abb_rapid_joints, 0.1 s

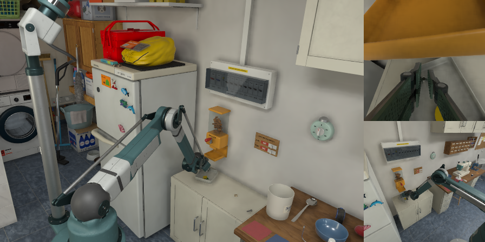R joints -21 76 144 0 43 22, 1170 438 669, 68 26 -69, 10 -96 -27, 15. Torso joints 226. Camera -298 -848 1845, 63 69 -37, 75 -67 3
MoveAbsJ [-21.0,76.1,143.5,0.3,43.3,21.5], vmax, fine, tool0;
g_MoveTo 14.9;
Set_torso [226.3];

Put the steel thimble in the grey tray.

MoveAbsJ [-21.0,77.0,143.4,0.3,43.3,21.5], vmax, fine, tool0;
g_MoveTo 30.1;
